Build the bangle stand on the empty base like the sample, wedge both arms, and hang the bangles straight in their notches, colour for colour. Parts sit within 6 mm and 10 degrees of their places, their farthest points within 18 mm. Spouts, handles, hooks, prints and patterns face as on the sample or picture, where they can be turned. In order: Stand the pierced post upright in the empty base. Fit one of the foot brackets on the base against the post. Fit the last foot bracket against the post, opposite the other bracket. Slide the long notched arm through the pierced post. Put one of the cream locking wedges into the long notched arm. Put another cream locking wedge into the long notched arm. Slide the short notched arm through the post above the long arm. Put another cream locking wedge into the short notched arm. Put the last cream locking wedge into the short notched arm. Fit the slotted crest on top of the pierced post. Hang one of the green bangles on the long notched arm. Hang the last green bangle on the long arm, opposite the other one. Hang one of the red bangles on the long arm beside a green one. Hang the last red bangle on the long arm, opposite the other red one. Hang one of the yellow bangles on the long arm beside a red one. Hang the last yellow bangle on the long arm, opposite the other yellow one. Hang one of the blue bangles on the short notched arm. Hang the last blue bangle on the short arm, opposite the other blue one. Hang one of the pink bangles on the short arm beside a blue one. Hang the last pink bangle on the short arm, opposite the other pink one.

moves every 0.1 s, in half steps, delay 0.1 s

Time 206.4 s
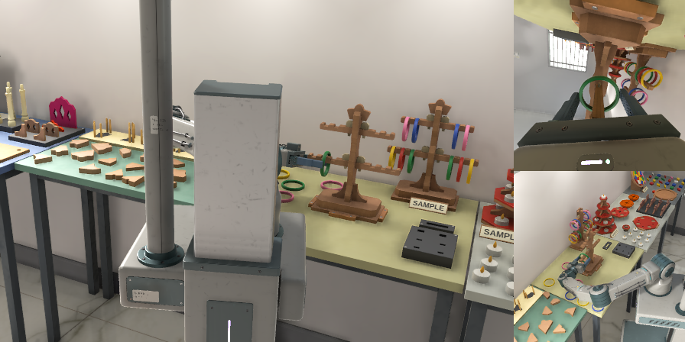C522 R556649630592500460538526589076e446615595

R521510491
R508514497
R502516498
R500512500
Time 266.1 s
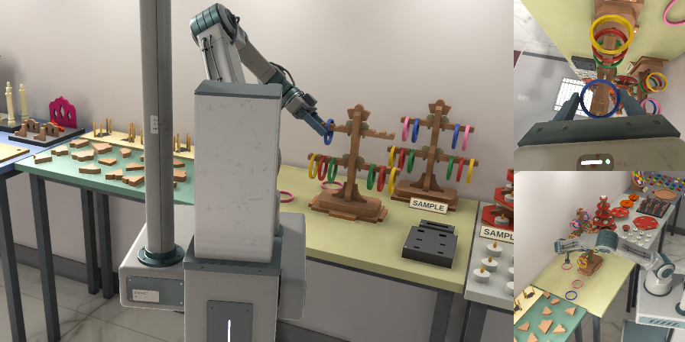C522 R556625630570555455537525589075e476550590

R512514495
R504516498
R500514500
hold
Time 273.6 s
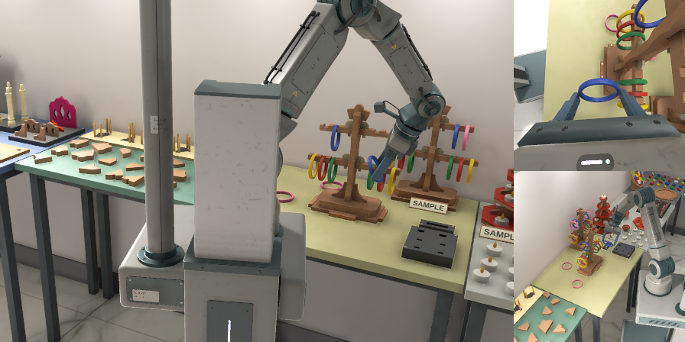C522 R587637592463588529532483593075e548530544

R573462549520498531500
R554462556520498531500
R530466558520496531500
R508472555520498529500
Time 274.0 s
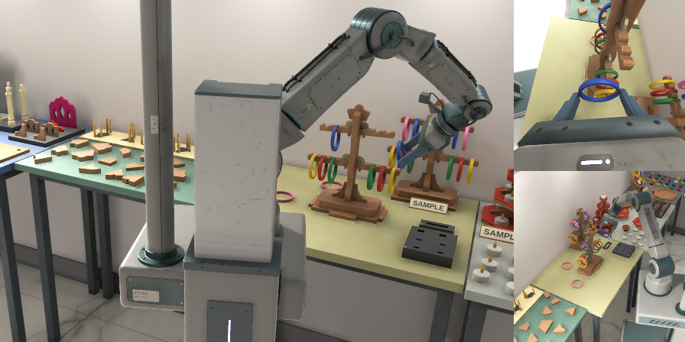C522 R603629601443573539535478591075e565546545

R493482542516498523500
R488490527511500517500
R491496513505500508500
hold
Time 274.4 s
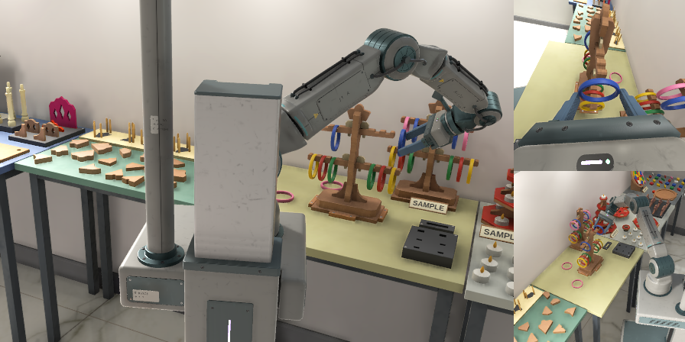C522 R603625610431557545537474589075e572555547

R498500500
hold
hold
hold
R481496507
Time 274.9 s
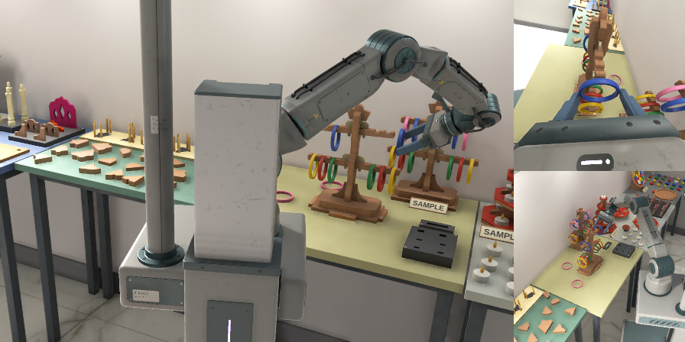C522 R603625610431556546537474589075e572556546

R463494515500500502500
R450496523
R448502522
R450504521
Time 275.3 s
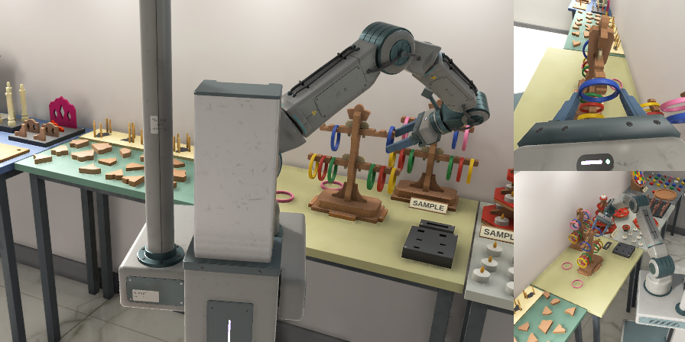C522 R595624613430555546538474589075e569552547

R457506517
R473510512
R490516505
R498518500500502500500
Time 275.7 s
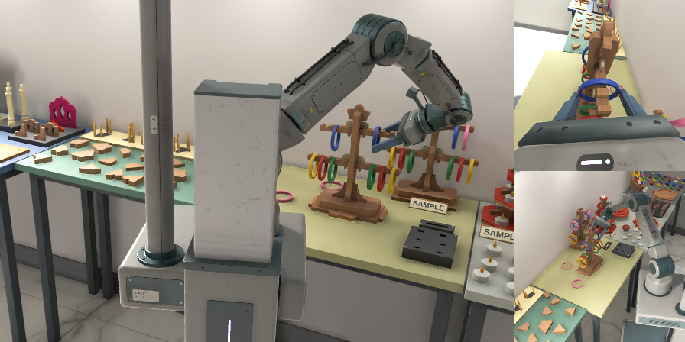C522 R588626617430555546538474589075e565548549

R500516496500504500500
hold
R500502498
hold
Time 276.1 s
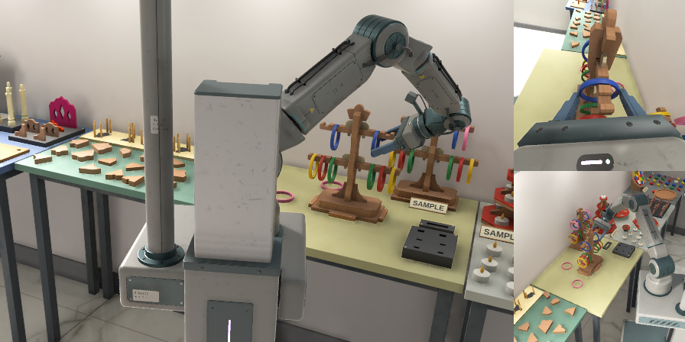C522 R588628616431555547539474588075e566548549

hold
R500500500500500500514
hold
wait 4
R508498497
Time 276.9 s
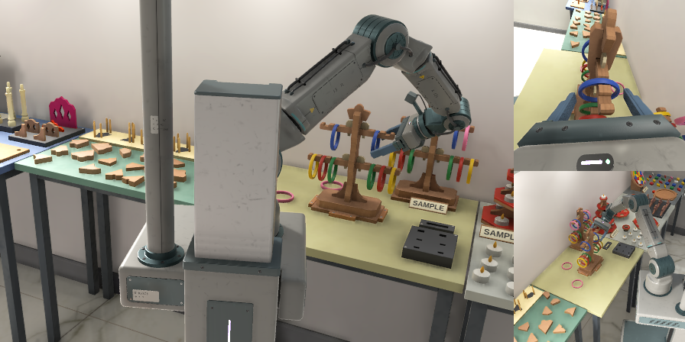C522 R588628616431555547539474588089e566548549

R525496490
R541496481
R554496476498500498500
R552498474495500490500
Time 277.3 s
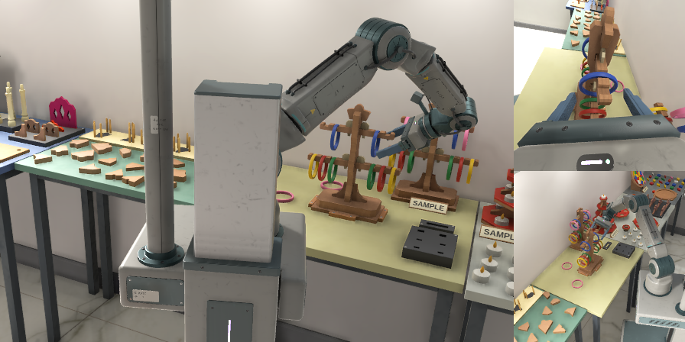C522 R592628614431555547539474588089e568550548

R538504473487502479500
R522510469482502473500
R509518463478502470500
R495526456478502468500
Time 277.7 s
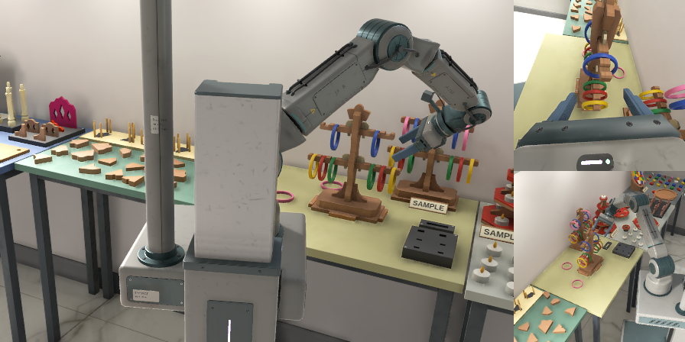C522 R601629608439567542537476590089e567549547

R477532450478502468500
R458536447478500468500
R439540448478500468500
R423540455480502471500
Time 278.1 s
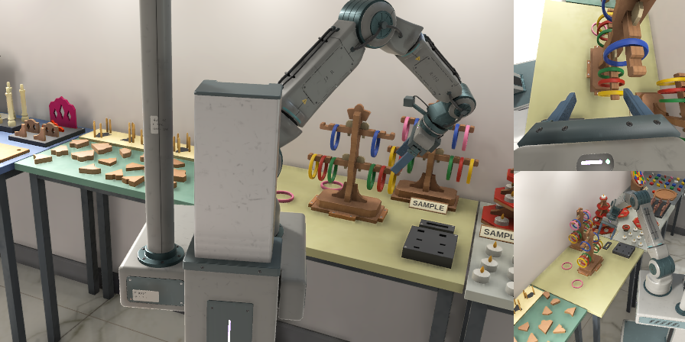C522 R597635598457585531534483593089e556538547

R412538462482502475500
R408536473482502477500
R403532485483502479500
R400528497487502481500
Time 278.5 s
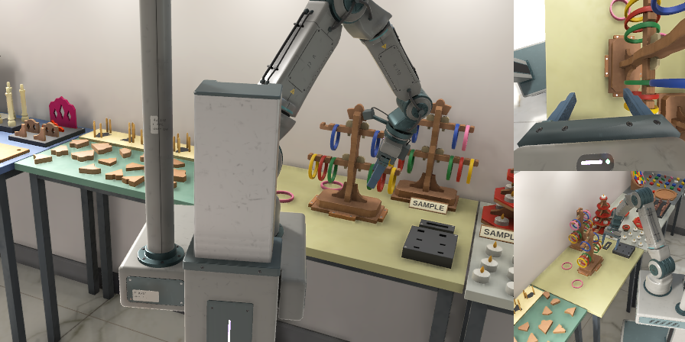C522 R580644590475595520532489594089e540526547

R399528507487500483500
R401526517489500485500
R402524529489500487500
R407524538491502487500
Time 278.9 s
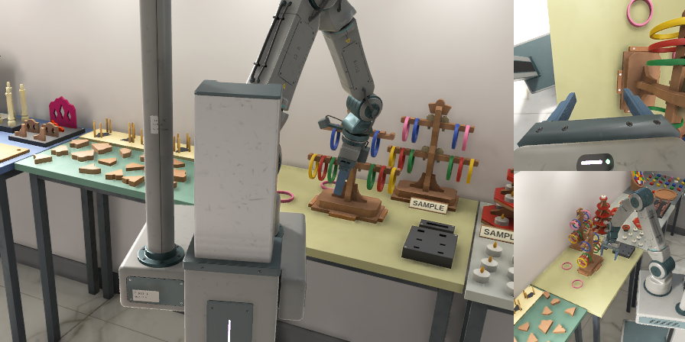C522 R558650592488599512532493595089e526522550

R412524550491502489500
R418524560493502491500
R425524571493500491500
R434526580495500492500
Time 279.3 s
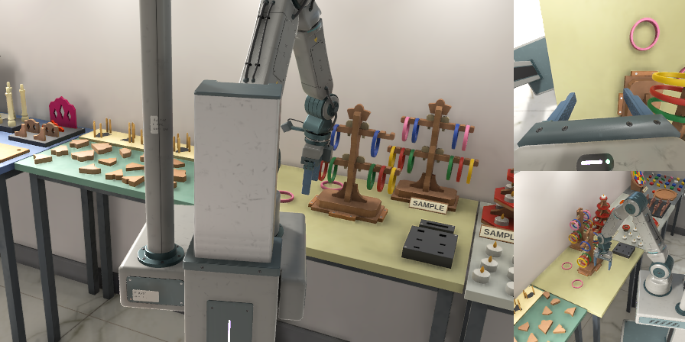C522 R539655602496600505533496594089e514523559

R444526588496500494500
R458528591496500496500e467542566
R469532596496500496500e477550569
R483538595e485558567
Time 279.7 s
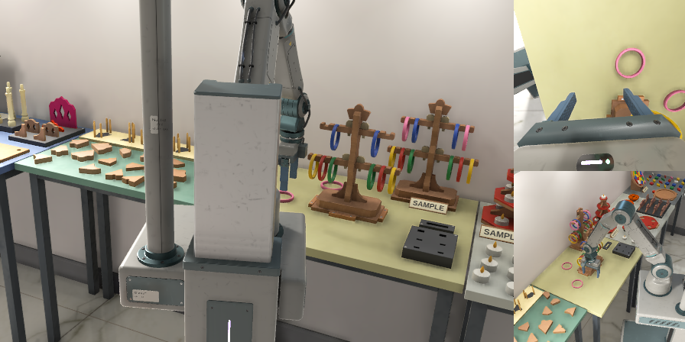C522 R527660620501600501532498595089e504530573

R494544590500502500500e496562564
R501544568500502502500
R503540542502500504500
R503528518
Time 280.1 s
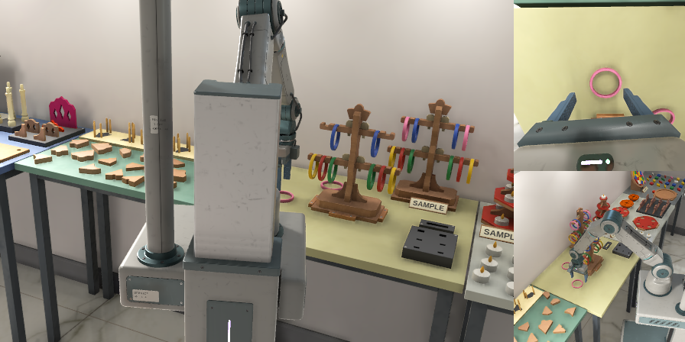C522 R525669638502600500533500594089e503542586

R504512506
hold
hold
hold
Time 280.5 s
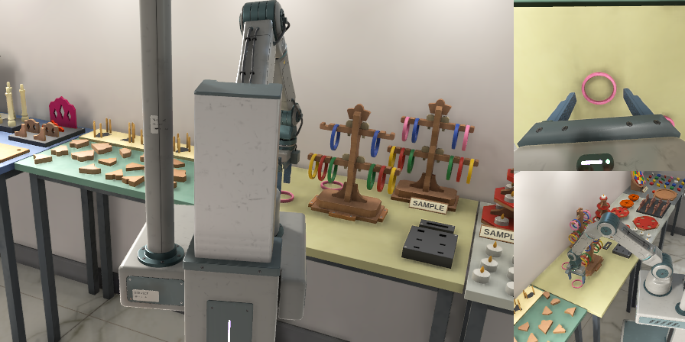C522 R525673641500600501533499594089e504546589

R500512498
R498524498
R498528498
R500524500
R502520500
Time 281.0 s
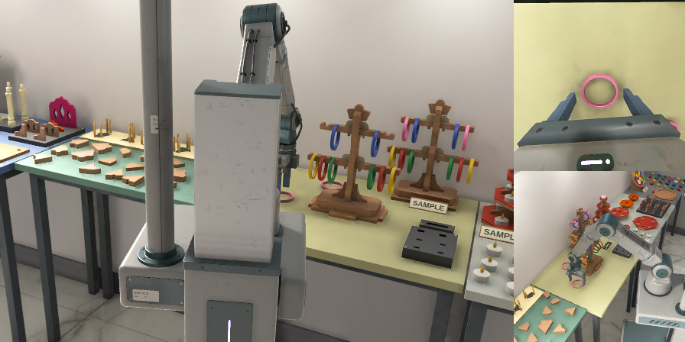C522 R525677640500600501533499594089e505548590

R502518500
hold
R500502500
R500500500500500500496
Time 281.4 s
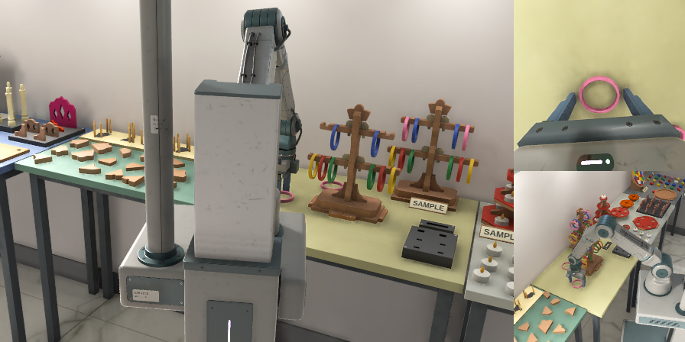C522 R525680640500600501533499594089e505550592

hold
R500500500500500500496
hold
R500500500500500500496
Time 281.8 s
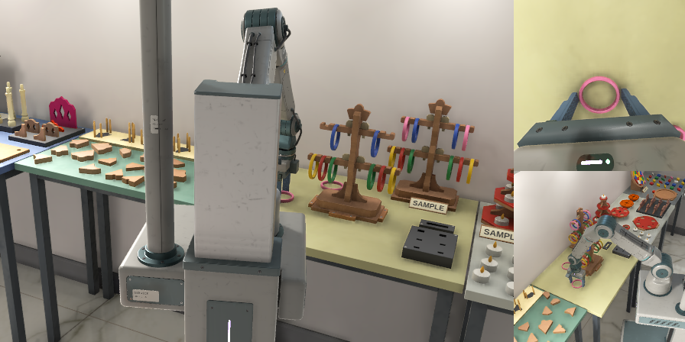C522 R525680640500600501533499594081e505550592

hold
R500500500500500500496
hold
R500496498500500500496
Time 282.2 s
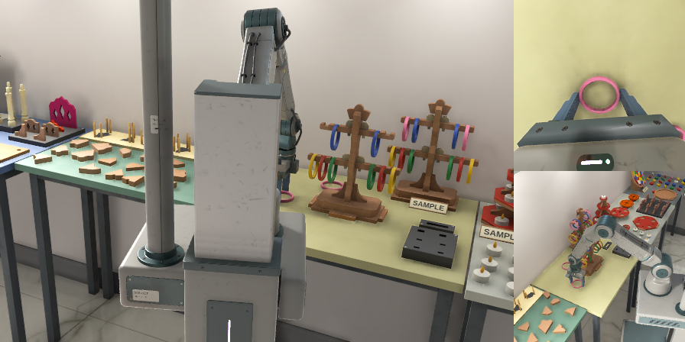C522 R525680640500600501533499594075e505550592

R500482500
R500470500498500498500
R500468500495500490500
R500474498491502481500
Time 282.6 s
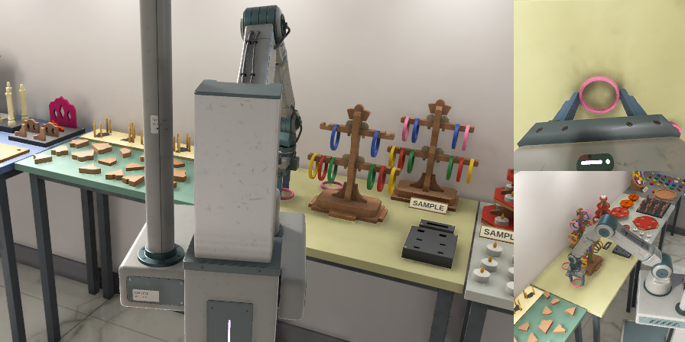C522 R525677640501600500533499594075e504548591

R502472498488502473500
R504468498486502469500
R504464496486500465500
R504462496485500463500
